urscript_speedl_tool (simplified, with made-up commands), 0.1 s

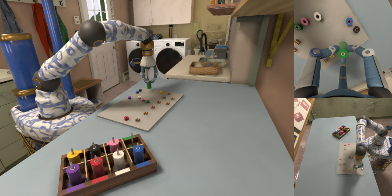R -3 286 920, 0 100 1, 22 -1 98, 23, tips 0 -20 146, 17 10 146, -17 9 145. Base. Camera 365, -2 39 92, 100 5 0

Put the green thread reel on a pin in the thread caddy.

speedl(in_tool([-0.026, -0.179, -0.117, 0.05, -0.01, 0.55]), a=5)
rq_move(240)
set_thumb([0.000, 0.000, 0.000])
set_index([0.000, 0.000, 0.000])
set_middle([0.000, 0.000, 0.000])
set_base([0.000, 0.000, 0.00])
